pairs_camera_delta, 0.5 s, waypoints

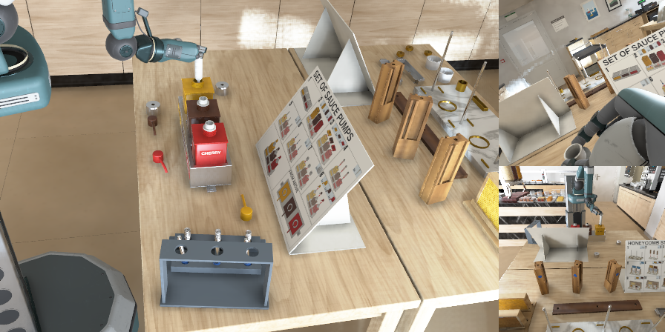R -144 -327 1418, 30 -23 92, 93 30 -23, 6, tips 16 32 124, 17 61 126, 7 45 63. Base. Camera 1723, 7 -77 -64

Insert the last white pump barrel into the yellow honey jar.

position x=-4 y=+43 z=+35 rotation rx=+0.1 ry=-0.1 rz=-0.1 grip=-6 thumb thumb_x=+3 thumb_y=+22 thumb_z=-8 index index_x=+2 index_y=-21 index_z=-8 middle middle_x=+0 middle_y=+0 middle_z=+1 | base forward=+0 left=+0 turn_left=+0.0
